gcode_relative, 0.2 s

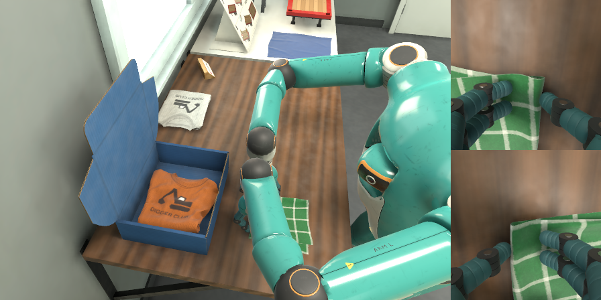R 400 -24 20, -8 1 -100, -99 9 8, 28, tips 0 -24 145, 12 22 147, -12 22 147. L 411 80 19, -8 0 -100, 99 -11 -8, 28, tips 0 23 145, 12 -22 146, -12 -22 146. Base. Camera 465 564 825, 5 -69 -72, -100 -8 1

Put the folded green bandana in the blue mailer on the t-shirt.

T1 G91 G1 X-0.8 Y-0.4 Z-2.2 A0.0 B0.0 C0.0 S28.6
T2 G91 G1 X-0.1 Y-0.1 Z-1.7 A0.0 B0.0 C0.0 S28.2
